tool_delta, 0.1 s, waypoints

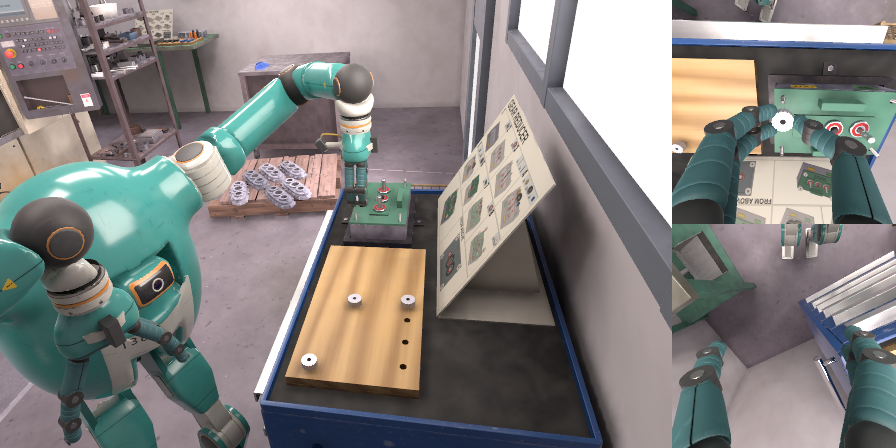R -303 460 388, 0 100 0, 59 0 80, 126, tips 0 -75 146, 12 74 147, -12 74 147. L 13 459 851, 0 100 0, 22 0 98, 15, tips 0 17 145, 12 -15 147, -12 -14 146. Base. Camera 1534, -4 52 85, 100 8 0

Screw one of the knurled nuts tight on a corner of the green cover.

R499500501 L512499520500500500486t500487495i500511496m500510496 B500500500
